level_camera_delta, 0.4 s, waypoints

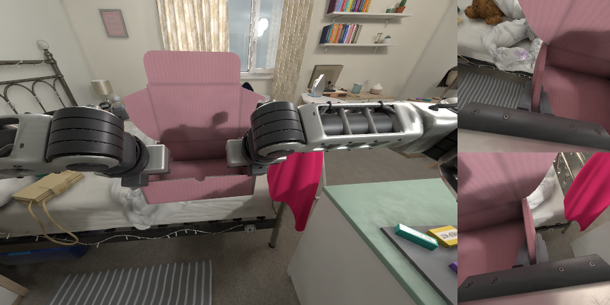R 43 237 327, -10 74 67, 99 1 14, 9. L -180 236 295, -10 74 66, 99 1 14, 9. Base. Head -8 32. Camera 460, 0 53 85, 100 0 0

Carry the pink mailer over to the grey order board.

R500500501500500500491 L500501501500500500491 B602500501
